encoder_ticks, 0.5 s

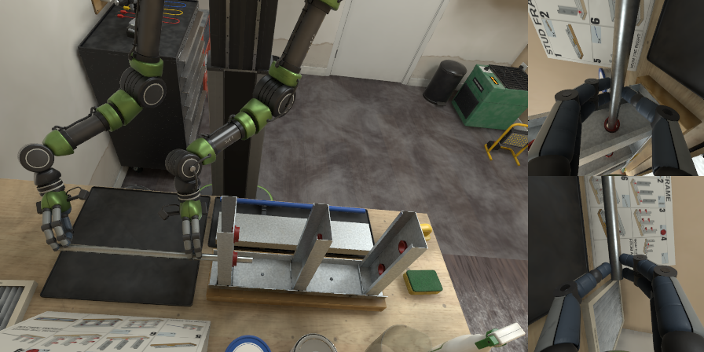R joints 43 10 76 34 -78 -65, 587 -441 1026, 89 36 -27, 30 -3 95, 11, tips 0 -14 144, 12 13 146, -12 14 147. L joints -46 20 66 -27 -74 57, 610 -107 1027, 92 16 -37, -38 3 -93, 12, tips 0 15 144, 12 -13 147, -12 -13 146. Torso joints 832. Base. Camera 984 -19 1801, -64 10 -76, 4 99 10
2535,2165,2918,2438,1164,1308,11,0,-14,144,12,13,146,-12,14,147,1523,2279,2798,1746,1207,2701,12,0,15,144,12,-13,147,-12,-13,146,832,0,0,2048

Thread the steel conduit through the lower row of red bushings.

2491,2127,2942,2445,1193,1342,0,0,1,138,12,0,141,-12,-4,139,1560,2233,2855,1745,1206,2659,0,0,-2,137,12,2,140,-12,0,140,832,0,0,2048
